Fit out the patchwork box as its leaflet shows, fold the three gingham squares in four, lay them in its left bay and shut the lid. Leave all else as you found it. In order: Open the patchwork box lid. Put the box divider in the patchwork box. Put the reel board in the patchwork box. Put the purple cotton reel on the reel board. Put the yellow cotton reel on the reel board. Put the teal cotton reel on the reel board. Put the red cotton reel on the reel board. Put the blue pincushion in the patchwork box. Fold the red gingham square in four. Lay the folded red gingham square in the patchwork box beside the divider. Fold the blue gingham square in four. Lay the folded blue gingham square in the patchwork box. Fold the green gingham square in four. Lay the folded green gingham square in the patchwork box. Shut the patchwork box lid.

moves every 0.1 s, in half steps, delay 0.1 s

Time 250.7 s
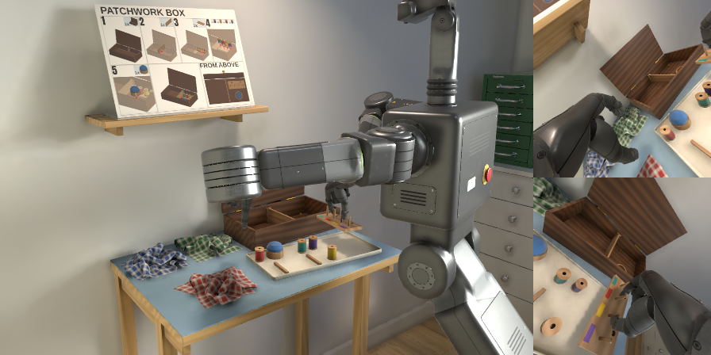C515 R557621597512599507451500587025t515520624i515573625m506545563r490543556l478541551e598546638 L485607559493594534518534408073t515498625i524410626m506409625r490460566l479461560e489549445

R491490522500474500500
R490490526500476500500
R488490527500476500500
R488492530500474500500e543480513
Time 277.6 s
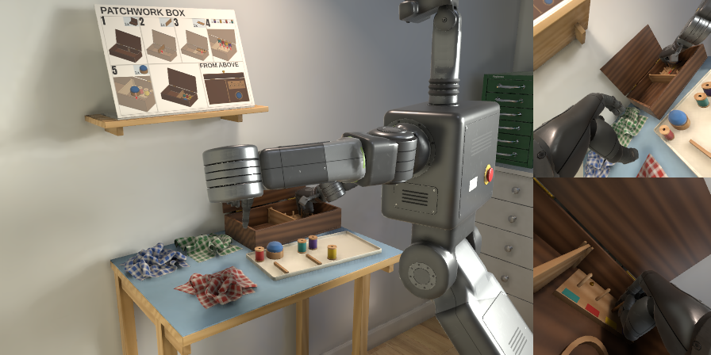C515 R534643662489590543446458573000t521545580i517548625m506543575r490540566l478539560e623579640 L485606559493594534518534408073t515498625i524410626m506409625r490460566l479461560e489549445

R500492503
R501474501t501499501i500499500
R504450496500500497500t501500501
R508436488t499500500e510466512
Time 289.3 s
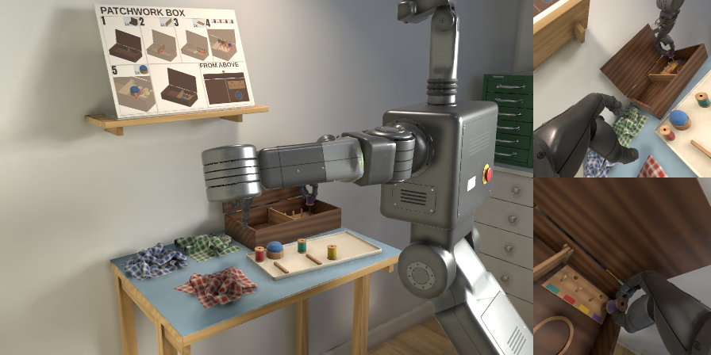C515 R542627663511599508441500581021t515529624i524565626m507564625r490542557l478541552e629567645 L485607559493594533518534408073t515498625i524410626m506409625r490460566l479461560e489549445

R501502499t500508499i500495499
hold
hold
hold
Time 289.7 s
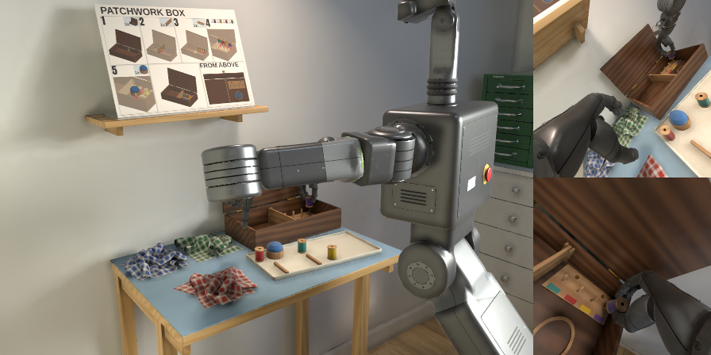C515 R541629663511599508441500581021t515529625i524565626m507564625r490542557l478541552e629567645 L485607559493594533518534408073t515498625i524410626m506409625r490460566l479461560e489549445

R503500497
R503502497
R504504498
R503504500
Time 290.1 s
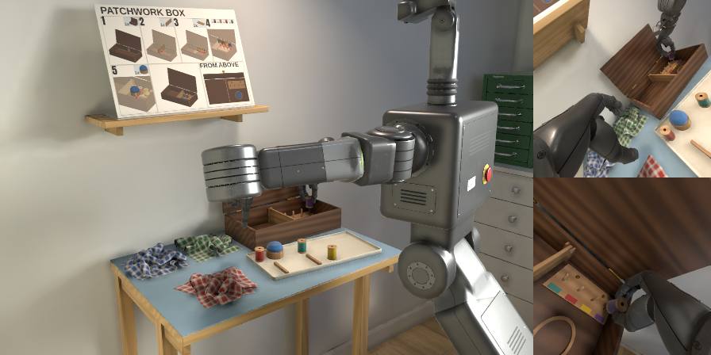C515 R541630663511599508441500581021t515529625i524565626m507565625r490542557l478541552e629568644 L485607559493594533518534408073t515498625i524410626m506409625r490460566l479461560e489549445

R503506500
R501506499
R501506499
R501504499
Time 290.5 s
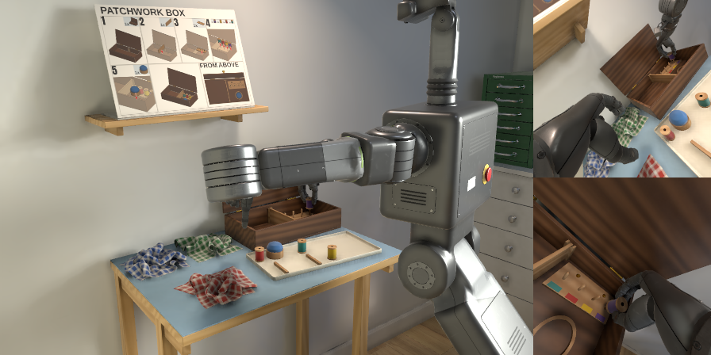C515 R542631663511599508441500581021t515529625i524565626m507565625r490542557l478541552e629568644 L485607559493594533518534408073t515498625i524410626m506409625r490460566l479461560e489549445

R501502499
R501500499
hold
hold
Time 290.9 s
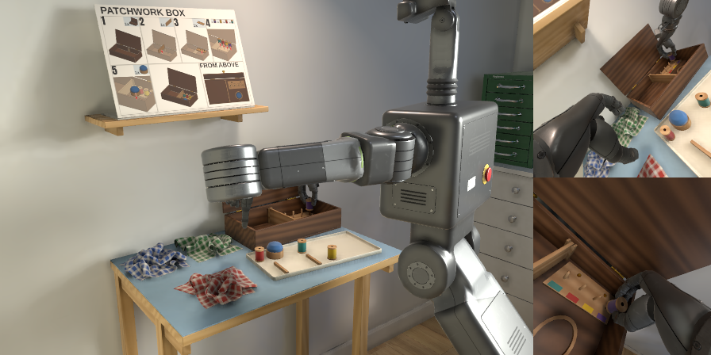C515 R542632663511599508441500581021t515529625i524565626m507565625r490542557l478541552e629569644 L485607559493594533518534408073t515498625i524410626m506409625r490460566l479461560e489549445

hold
R501500499
R501502499
R503504500
R503504500t502508498
R503506500
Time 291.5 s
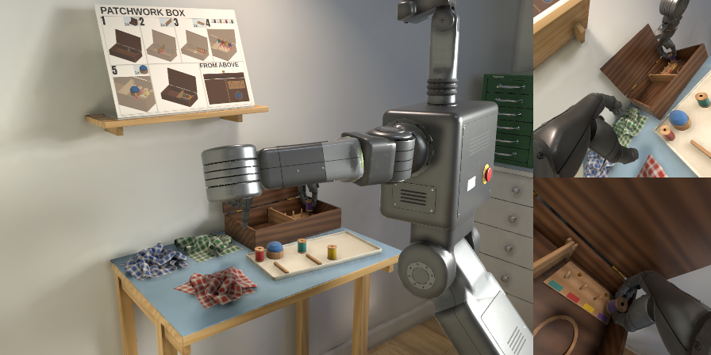C515 R542633663511599508441500581021t515529625i524565626m507565625r490542557l478541552e629569644 L485607559493594533518534408073t515498625i524410626m506409625r490460566l479461560e489549445

R501506499
R501506499
R501506499
hold
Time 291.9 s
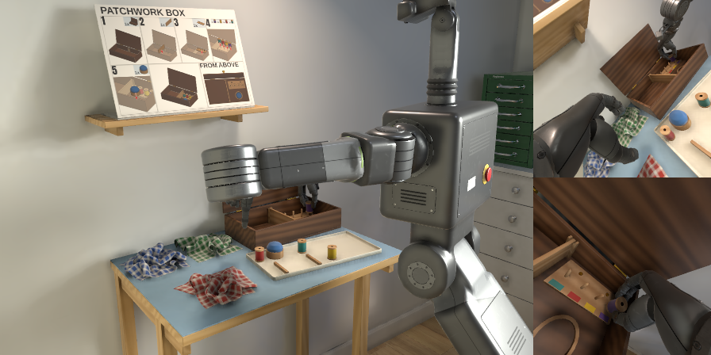C515 R542635663511599508441500581021t516529625i524565626m507564625r490542557l478541552e629570644 L485607559493594533518534408073t515498625i524410626m506409625r490460566l479461560e489549445

R503502500
hold
hold
hold
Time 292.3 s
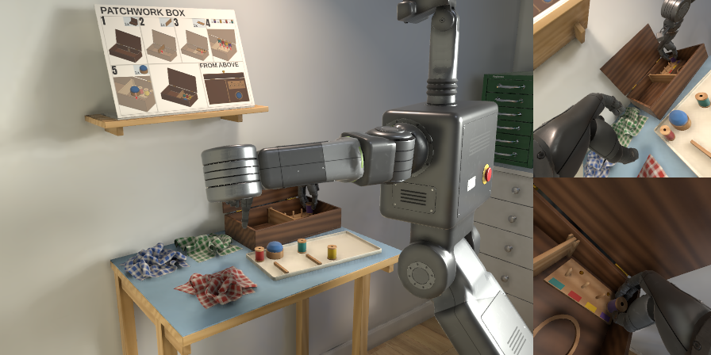C515 R542636663511599508441500581021t516529625i524565626m507564625r490542557l478541552e629570644 L485607559493594533518534408073t515498625i524410626m506409625r490460566l479461560e489549445

R501500499
hold
R501502499
R500504500
hold
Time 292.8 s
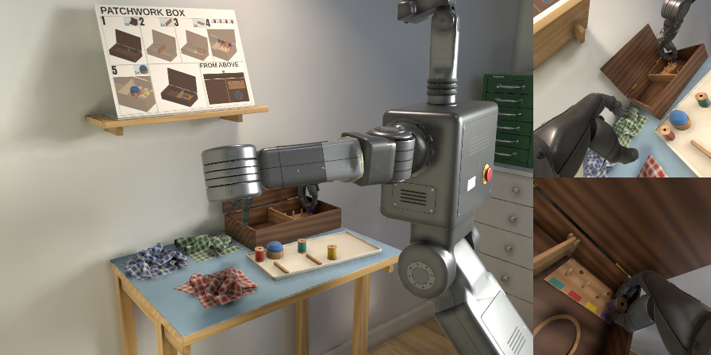C515 R542636663511599508441500581021t516529625i524565626m507564625r490542557l478541552e629571644 L485607559493594533518534408073t515498625i524410626m506409625r490460566l479461560e489549445

R501502499t500506499i499496499m500499500
Rt500502500i500499500
Rt500499500i500501500m500501500
Rt500499500i500502500m500502500
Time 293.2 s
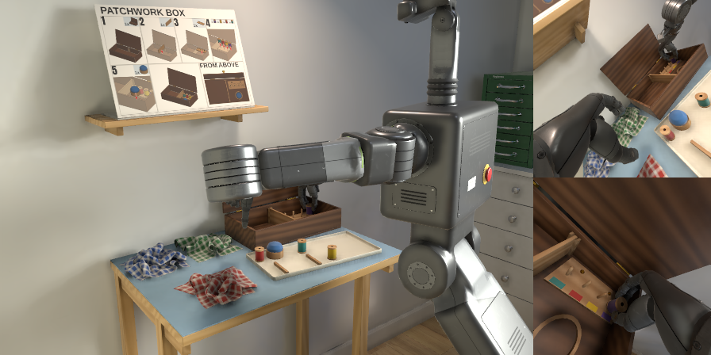C515 R542637663511599508441499581022t516528625i524565626m507564625r490542557l478541552e629571644 L485607559493594533518534408073t515498625i524410626m506409625r490460566l479461560e489549445

Rt500499500i500502500m500503500
Rt500498500i500503500m500504500
Rt500495500i500506500m500508500r500499501l500499501
Rt500494499i500506499m500511500r500499502l500499504
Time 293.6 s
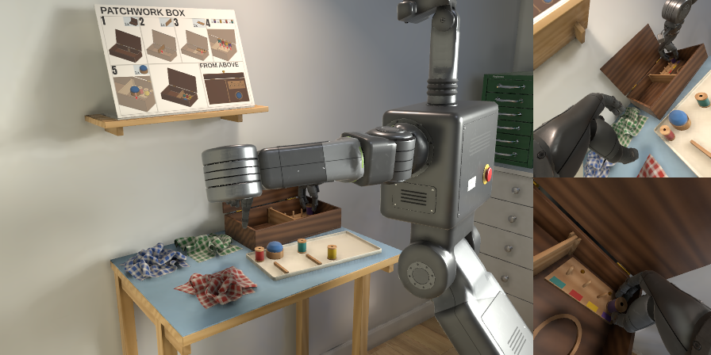C515 R542637663511599508441499581025t516526625i524567626m506565625r490542557l478541552e629571644 L485607559493594533518534408073t515498625i524410626m506409625r490460566l479461560e489549445

R500498503m500512500r500497504
Rm500511501r500499506
Ri499500500m500509501l500500502
hold
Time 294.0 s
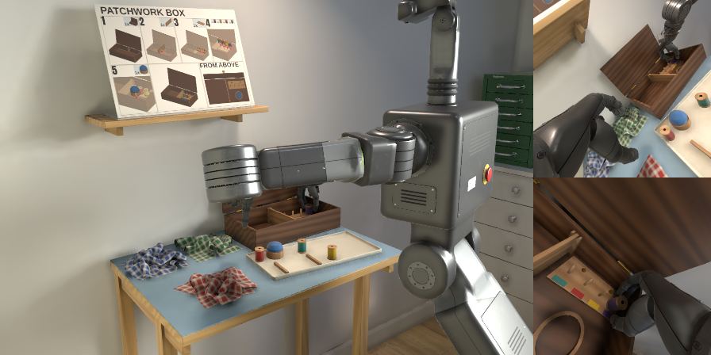C515 R542637663511599508441499581038t515521624i524573625m507574624r491540561l478540556e629571644 L485607559493594533518534408073t515498625i524410626m506409625r490460566l479461560e489549445

Rr500500502l500500502
Rr500500502
Rm499501501l501499502
Rm499500501
R501496499m499499500
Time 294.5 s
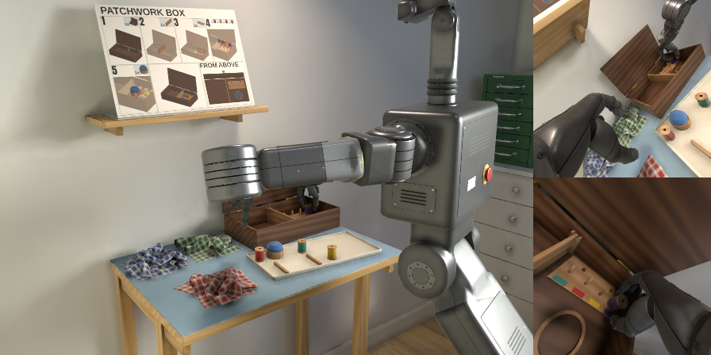C515 R542637663511599508441500581040t515520624i524573625m507579625r490540565l478540558e629571644 L485607559493594533518534408073t515498625i524410626m506409625r490460566l479461560e489549445

R501490499m500498500
R501482499m500496499
R503474500m501495500e500482506
R503468500
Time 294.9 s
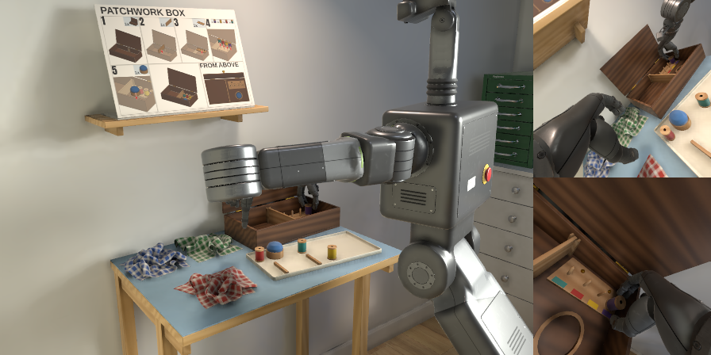C515 R541635663511599508441500581039t515520624i523573625m506576625r490540566l479539559e629571644 L485607559493594533518534408073t515498625i524410626m506409625r490460566l479461560e489549445

R503466497
R503466494
R501466493
R502466489
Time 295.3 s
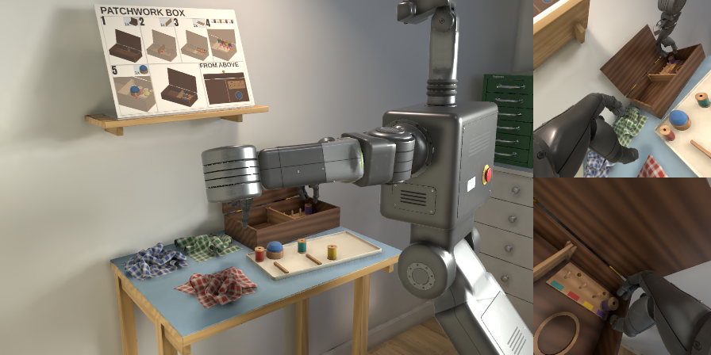C515 R542628663511599508441499581038t515520624i523573625m507573626r490540566l479539559e629567645 L485607559493594533518534408073t515498625i524410626m506409625r490460566l479461560e489549445

R504468484
R504470484
R502476486
R504486490
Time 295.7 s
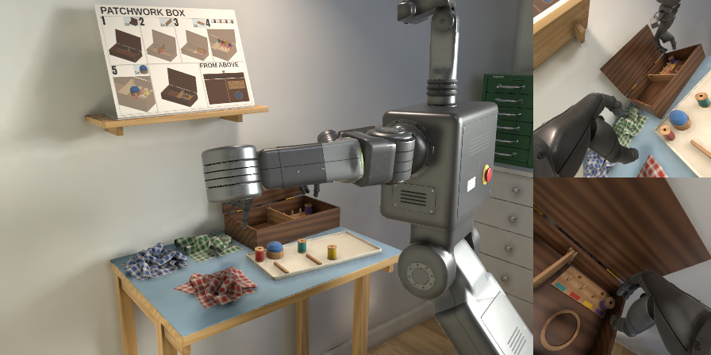C515 R542622660511599508441499581038t515520624i523573625m507573626r490540566l479539559e630565645 L485607559493594533518534408073t515498625i524410626m506409625r490460566l479461560e489549445

hold
hold
hold
R504496490500498500500
R508496477500494503500
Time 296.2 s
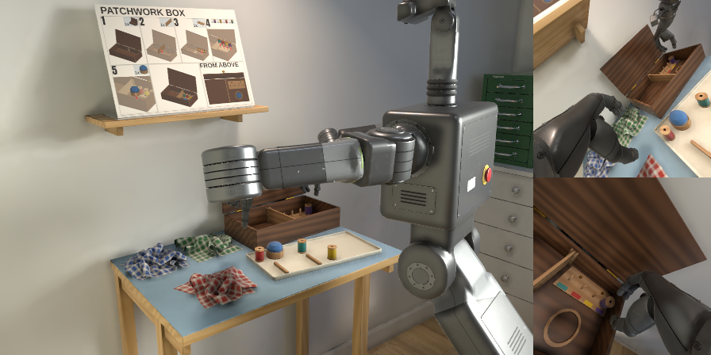C515 R542621659511599508441500581038t515520624i523573625m507573626r490540566l479539559e630564645 L485607559493594533518534408073t515498625i524410626m506409625r490460566l479461560e489549445

R513498460500490506500
R517500444500488508500
R518500437499486510500
R515500440498484511500e528498499
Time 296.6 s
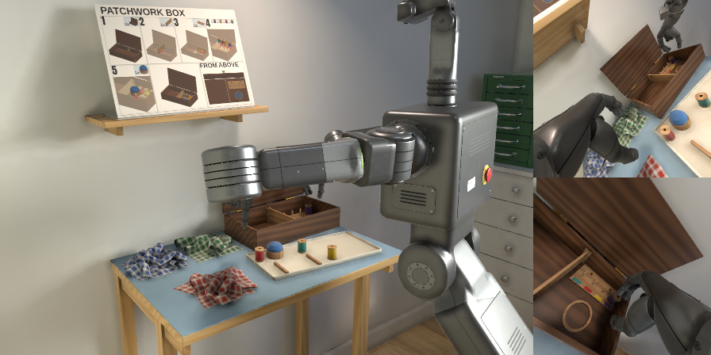C515 R544621651507599509436497577038t515520624i523573625m507573626r490540566l479539559e634565645 L485607559493594533518534408073t515498625i524410626m506409625r490460566l479461560e489549445

R512500443498482511500
R510500446499482510500
R508504450497482509500
R503506456497484509500
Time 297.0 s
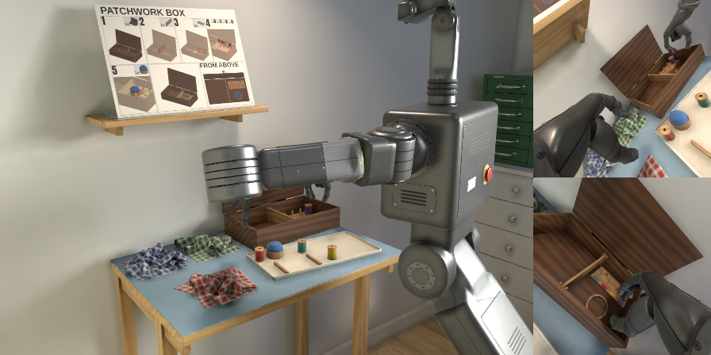C515 R546622638497600508427492567038t515520624i523573625m507573626r490540566l479539559e640565645 L485607559493594533518534408073t515498625i524410626m506409625r490460566l479461560e489549445

R499516463499490507500
R495528468
R496540472499498501500
R501542476
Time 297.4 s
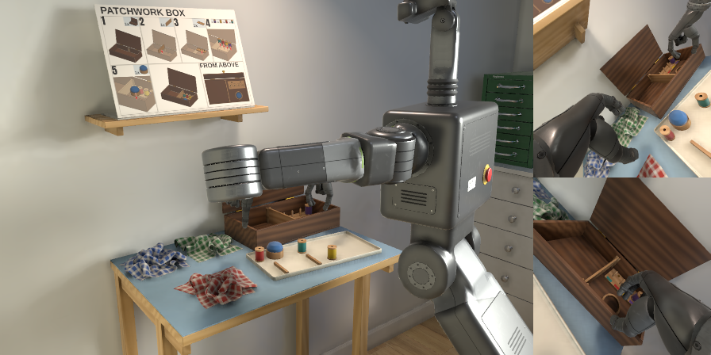C515 R546625631492599507423490563038t515520624i523573625m507573626r490540566l479539559e641569644 L485607559493594533518534408073t515498625i524410626m506409625r490460566l479461560e489549445

R505534483
R507520490
R505508494
R505502494
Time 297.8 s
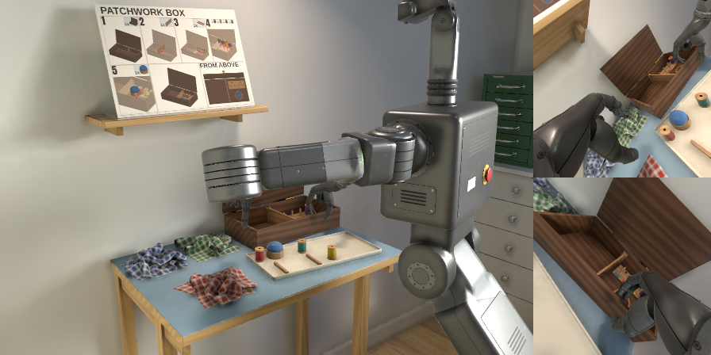C515 R546633627492599506423490563038t515520624i523573625m507573626r490540566l479539559e640573643 L485607559493594533518534408073t515498625i524410626m506409625r490460566l479461560e489549445

R505498494
R505498494
R505498494
R505498494
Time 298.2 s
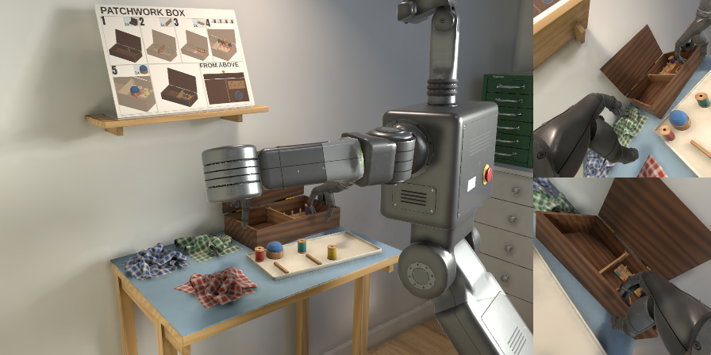C515 R547633626492599506423490563038t515520624i523573625m507573626r490540566l479539559e640573643 L485607559493594533518534408073t515498625i524410626m506409625r490460566l479461560e489549445

R505498494
R505498491
R507498490
R507498490i500496500
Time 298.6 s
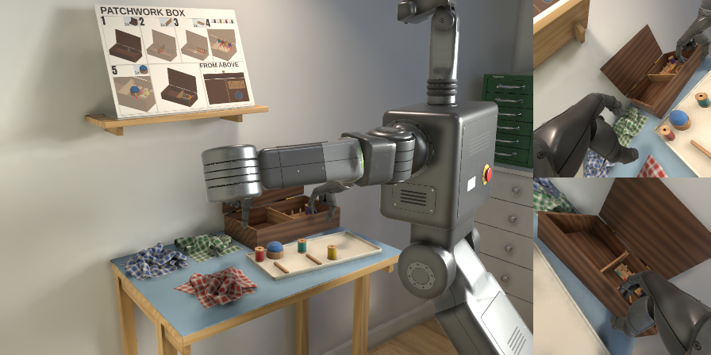C515 R548633625492599507423490563039t515520624i523576625m507573626r490540566l479539559e640573643 L485607559493594533518534408073t515498625i524410626m506409625r490460566l479461560e489549445

R505498491i500495500
R504498493i500494500
Ri500493499
R504500496
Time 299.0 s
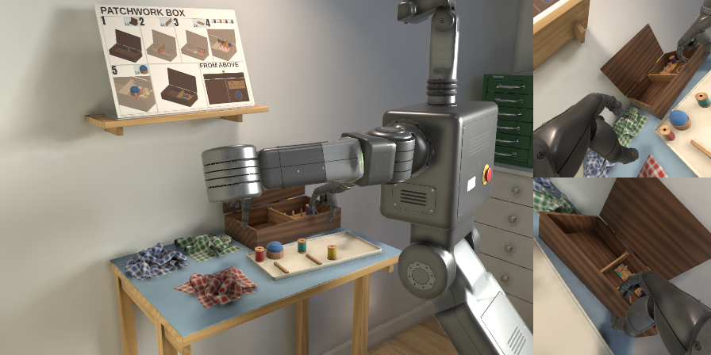C515 R549633624492599507423490563039t515520624i524576626m507573626r490540566l479539559e641574643 L485607559493594533518534408073t515498625i524410626m506409625r490460566l479461560e489549445

Ri500493499
hold
hold
hold
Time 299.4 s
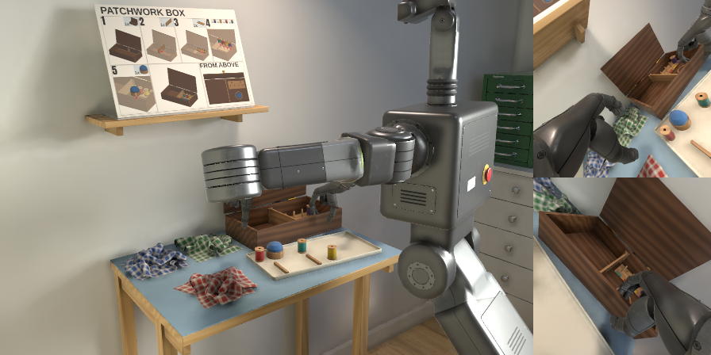C515 R549633624492599507423490563038t515520624i524573626m507573626r490540566l479539559e641574643 L485607559493594533518534408073t515498625i524410626m506409625r490460566l479461560e489549445

hold
hold
hold
Ri499496499
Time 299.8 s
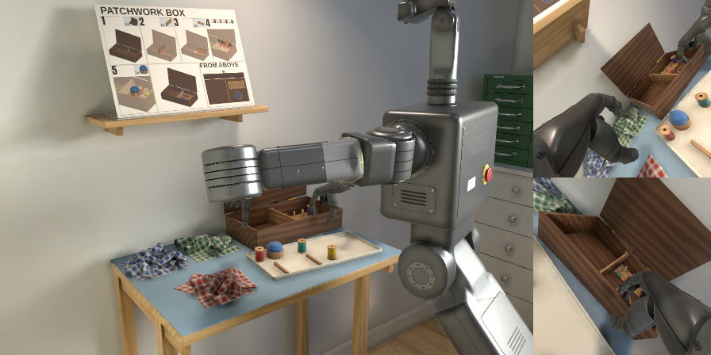C515 R549633623492599506423490563037t515520624i524572626m507573626r490540566l479539559e641574643 L485607559493594533518534408073t515498625i524410626m506409625r490460566l479461560e489549445

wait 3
Ri500498499
R500496503i500498500
R497492506i500499500
R496482507e496486504
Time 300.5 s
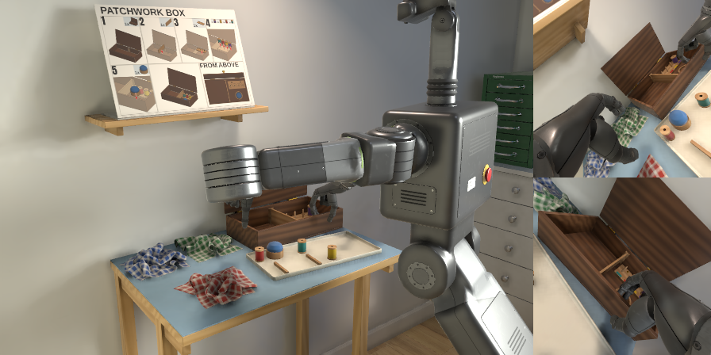C515 R549633623492600506423490563037t515520624i524571625m507573626r490540566l479539559e641574643 L485607559493594533518534408073t515498625i524410626m506409625r490460566l479461560e489549445

R496470504i500502500e495480506
R496462499501498501500t500498500i500505500m500502499
R496462493501494501500
R497472483503486503500m500502500
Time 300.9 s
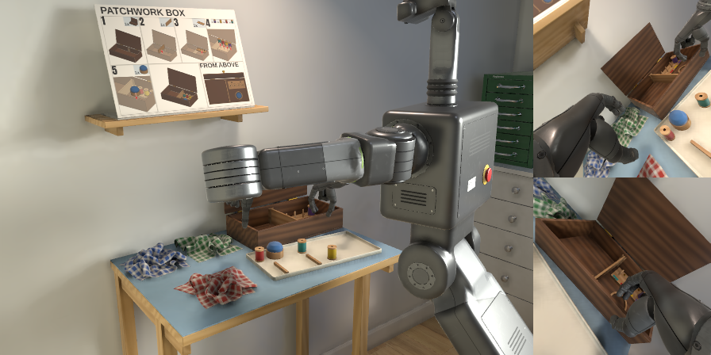C515 R548628624492599507422489562037t515520624i524572625m507573625r490540566l479539559e640571644 L485607559493594533518534408073t515498625i524410626m506409625r490460566l479461560e489549445

R498482468503480506500
R501490452503476506500
R504494438503474506500
R506494429502474507500
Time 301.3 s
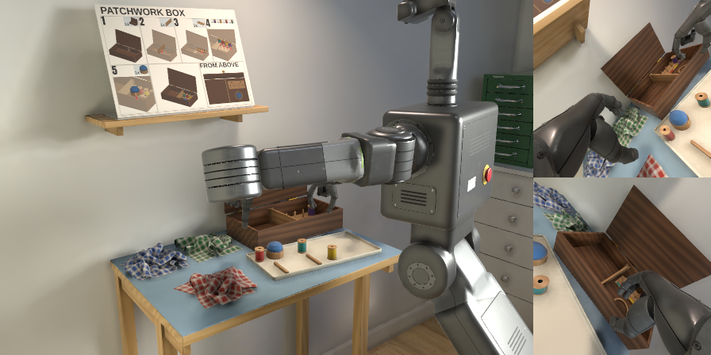C515 R547623618488599507415486551041t515519624i524575625m507575625r490540566l479539559e641570644 L485607559493594533518534408073t515498625i524410626m506409625r490460566l479461560e489549445

R507496425502474507500
R506498426503474506500
R506498429503476506500e483510498
R506500435502478504500
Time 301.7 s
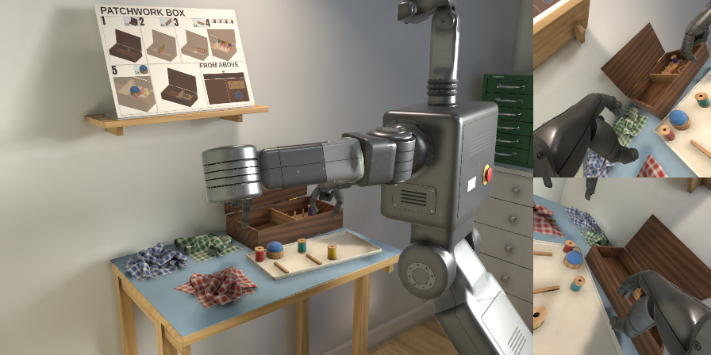C515 R548623603482598507408481534041t515519624i524575625m507575625r490540566l479539559e639573643 L485607559493594533518534408073t515498625i524410626m506409625r490460566l479461560e489549445

R507504440500482503500
R507512443500486503500
R507516446500486506500
R507522446499486504500
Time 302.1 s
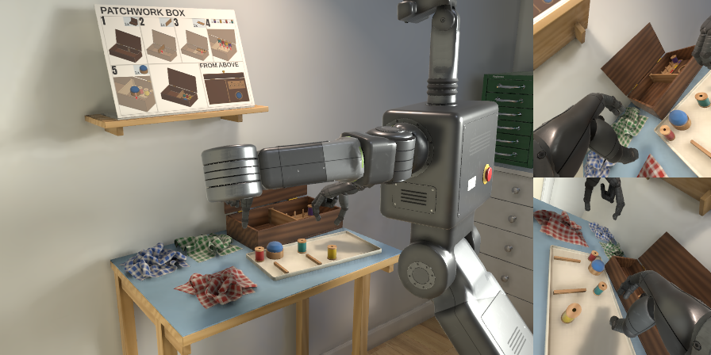C515 R549624590479598505405478521041t515519624i524575625m507575625r490540566l479539559e635577642 L485607559493594533518534408073t515498625i524410626m506409625r490460566l479461560e489549445

R507524449500486503500
R507526452500486503500
R507524460500490503500e487524491
R508518471500492503500
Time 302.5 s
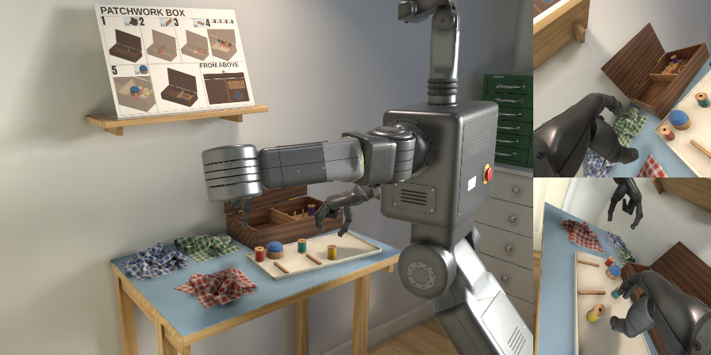C515 R550629578476597503404475511041t515519624i524575625m507575625r490540566l479539559e632584639 L485607559493594533518534408073t515498625i524410626m506409625r490460566l479461560e489549445

R504510481
R501506490
R501502496500498500500
hold
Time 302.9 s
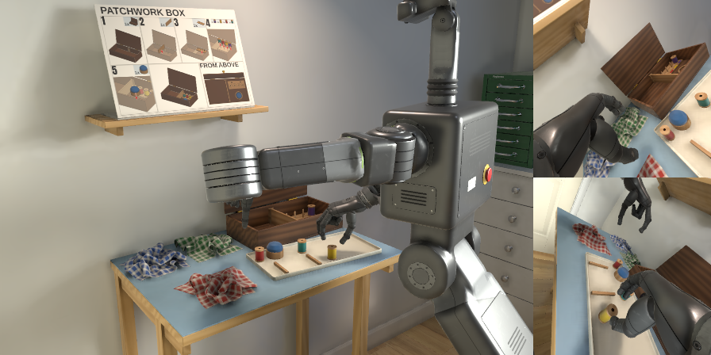C515 R551632574474597502404474507041t515519624i524575625m507575625r490540566l479539559e630587638 L485607559493594533518534408073t515498625i524410626m506409625r490460566l479461560e489549445

hold
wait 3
R500500503
hold
hold
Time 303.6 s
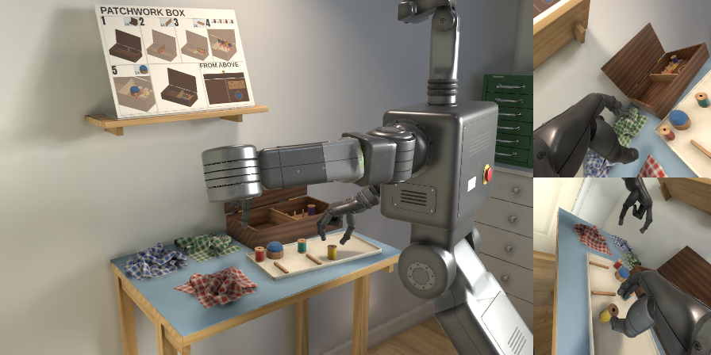C515 R551632574474597502404474506041t515519624i524575625m507575625r490540566l479539559e630587638 L485607559493594534518534408073t515498625i524410626m506409625r490460566l479461560e489549445

hold
R501502501
R501508501
R501514501
R501518501
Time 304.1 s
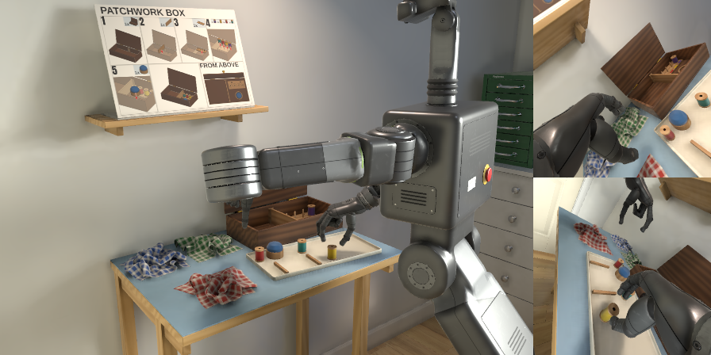C515 R551634574474597502404474506041t515519624i524575625m507575625r490540566l479539559e631587638 L485607559493594534518534408073t515498625i524410626m506409625r490460566l479461560e489549445

R501520501
R503520500
R503520500
R501518501500502500500
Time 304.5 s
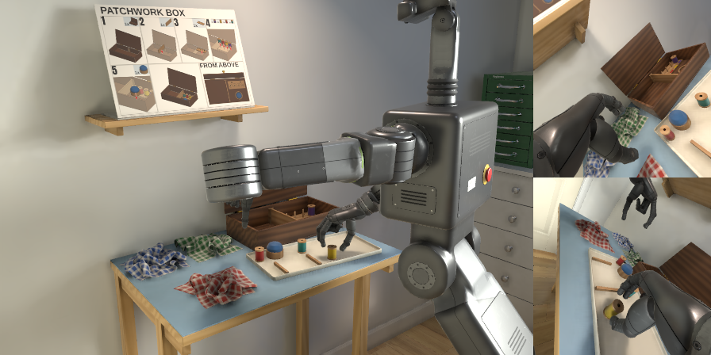C515 R551638574474597502404474506041t515519624i524575625m507575625r490540566l479539559e632589637 L485607559493594534518534408073t515498625i524410626m506409625r490460566l479461560e489549445

R501514501
R501510501
R501506501
hold
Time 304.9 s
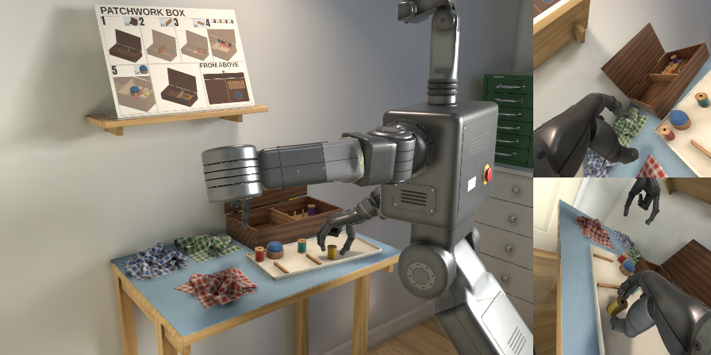C515 R551641574475597502404474507041t515519624i524575625m507575625r490540566l479539559e633590636 L485607559493594534518534408073t515498625i524410626m506409625r490460566l479461560e489549445

hold
Rt500503500i500498500m500497500
Rt500505500i500496500m500495500
Rm500495500
Rt500504500i500496500m500495500
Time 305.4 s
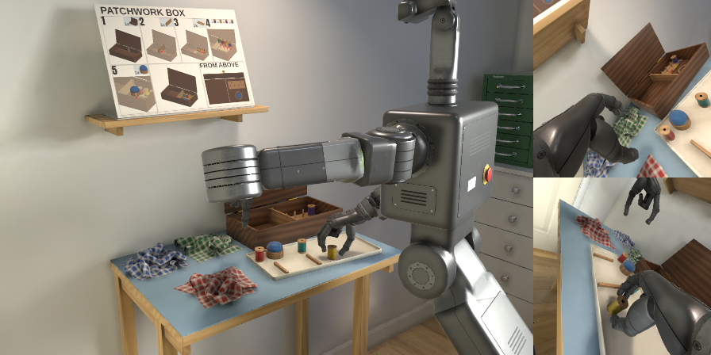C515 R551641574474597502404474507035t515522624i524572625m507572625r490540566l479539559e633591636 L485607559493594534518534408073t515498625i524410626m506409625r490460566l479461560e489549445

Rt500503500i500496500m500495500
Rt500503500m500495500
Rt499503500i500496500m500495500
Rt499503500i500496500m500495500
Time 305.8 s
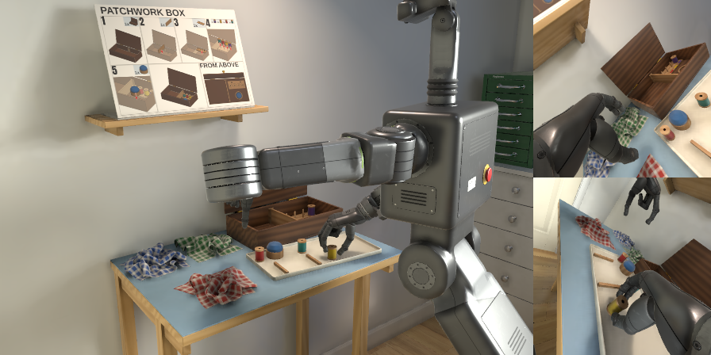C515 R551641574474597502404474507026t516526624i524568625m507566625r490540566l479539559e633591636 L485607559493594534518534408073t515498625i524410626m506409625r490460566l479461560e489549445

Rt500504500m500495500
Rt500499500i500496500m500499500
Rt500503499i500499500m500498499
Rt501508498i499498499m499496498r500500497l500500498
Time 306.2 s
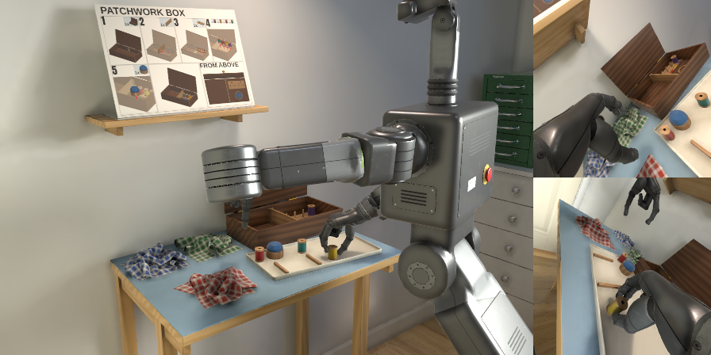C515 R551641574474597502404474507023t515526625i524565625m507563626r490540566l479539559e633591636 L485607559493594534518534408073t515498625i524410626m506409625r490460566l479461560e489549445

Rt501510498
Rt501510498i499497499m500496498l501500497
Ri500496499r500500497
Rt500508498m500495498l501501498
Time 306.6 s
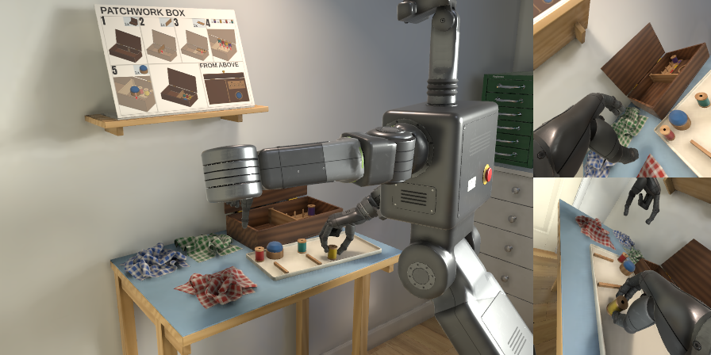C515 R551641574474597502404474507020t515528624i523565625m506562625r491540563l479539557e633591636 L485607559493594534518534408073t515498625i524410626m506409625r490460566l479461560e489549445

Rr499500497l500500498
R500498500t500509498r499500497l500500498
R500494500l500500498
R500486500r500501497l500501498
R501472501l500501498e493484507
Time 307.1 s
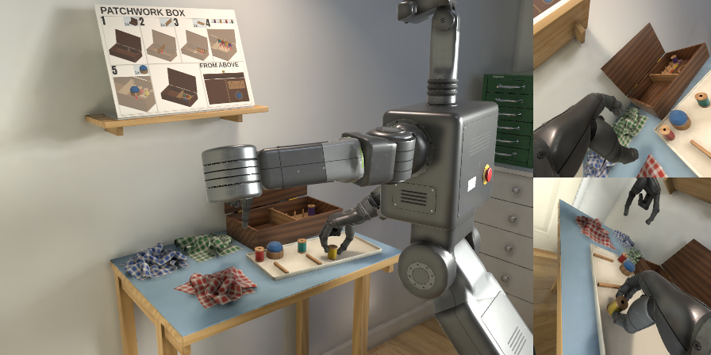C515 R551641574475597502404474507020t515528624i524565625m506562625r490540559l479540554e633591636 L485607559493594534518534408073t515498625i524410626m506409625r490460566l479461560e489549445

R501460501e491478513
R500448503e489474515
R499442504i499495499m500496499r500501499l500501499e488474513
R496444507e488472513
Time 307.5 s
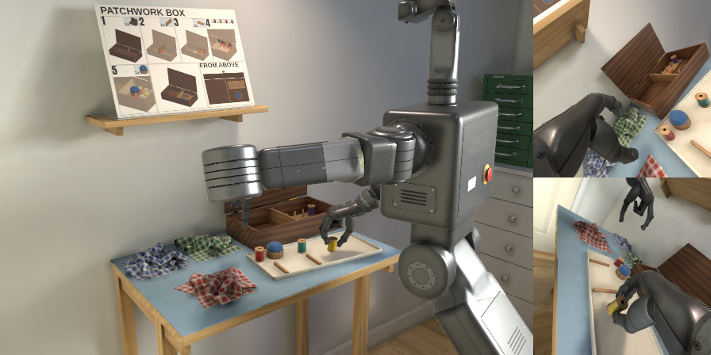C515 R551633574474597502404474507020t515528624i524565625m506562625r490541557l478541552e631587638 L485607559493594534518534408073t515498625i524410626m506409625r490460566l479461560e489549445

R495452509500502500500e488476510
R494466519500512500500t500509498r500501499e489486506
R493476531500522500500
R492484547500528500500
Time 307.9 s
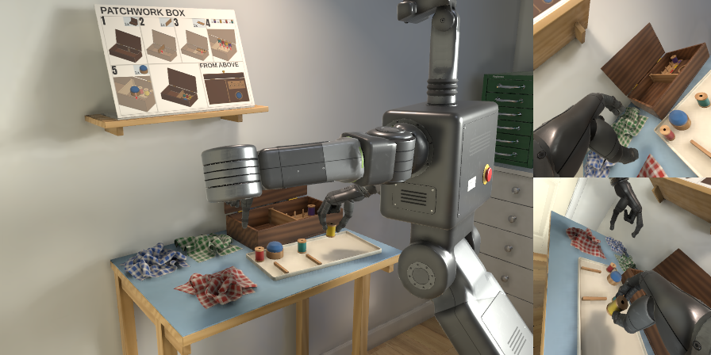C515 R550624577475597503404474511020t515528624i523565625m506562625r490542556l478542551e629582640 L485607559493594534518534408073t515498625i524410626m506409625r490460566l479461560e489549445

R489486561500528500500
R487488575500528500500
R489488582500528500500
R489490588500528500500e527474512
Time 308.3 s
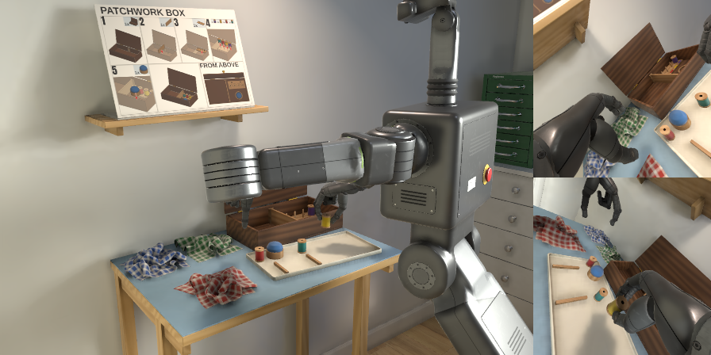C515 R547621587476597507407475527020t515528624i523564625m506562625r490542556l478542551e631580641 L485607559493594534518534408073t515498625i524410626m506409625r490460566l479461560e489549445

R487492590500526500500e524474509
R487494587501526501500e519480506
R489496582501526501500e513486504
R487498581500524500500e510488504
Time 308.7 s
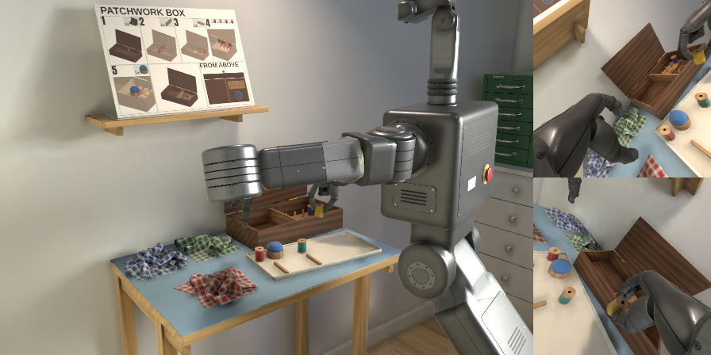C515 R544619608478597512416475547020t515528624i523564625m506562625r490542556l478542551e636575643 L485607559493594534518534408073t515498625i524410626m506409625r490460566l479461560e489549445

R488498580500522500500e510488504
R488500580500520500500e510488504
R489500585501518501500
R487502590501518501500
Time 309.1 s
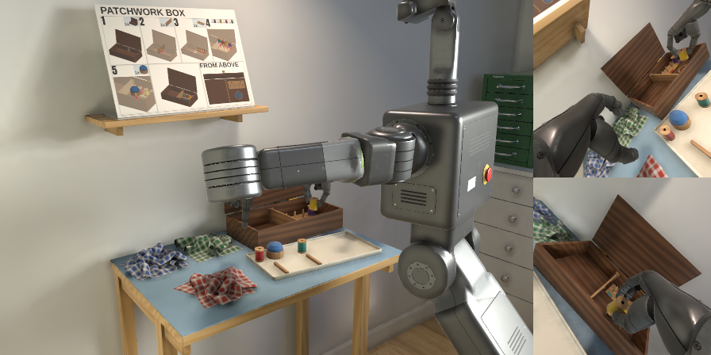C515 R541619625480597516424475561020t515528624i523564625m506562625r490542556l478542551e638572643 L485607559493594533518534408073t515498625i524410626m506409625r490460566l479461560e489549445

R489504588500518500500
R488504580500518500500
R488506574501518501500
R488508560501518501500
